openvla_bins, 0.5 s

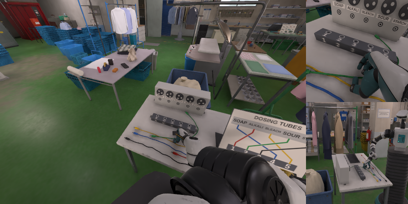R 153 253 730, -40 56 73, 38 -63 68, 12, tips 18 28 107, 17 66 108, 6 44 75, -10 40 66, -21 39 60. Base. Head -36 42. Camera 1517, 0 -74 -67

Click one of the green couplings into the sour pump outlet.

128 138 137 128 128 128 31 128 128 128 128 128 128 128 128 128 128 128 128 128 128 128 128 128 128 128 128
